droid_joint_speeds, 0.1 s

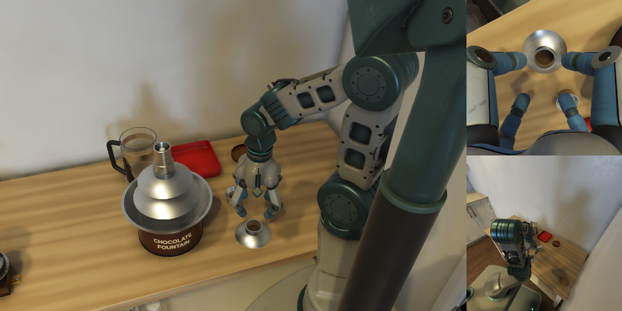R joints 45 -63 -5 143 0 42 11, 395 -48 119, -1 0 -100, 99 12 -1, 67, tips 0 -43 157, 43 0 157, 0 43 158, -43 0 157. Torso joints 593. Camera -185 433 914, 62 -44 -65, -56 -83 2

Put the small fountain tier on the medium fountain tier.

[0.37, -0.49, 0.73, -0.13, 0.00, -0.59, 0.11, 0.58, 0.000, 0.000, 0.000, 0.000, 0.000, 0.000, 0.000, 0.000, 0.000, 0.000, 0.000, 0.000, 0.012]
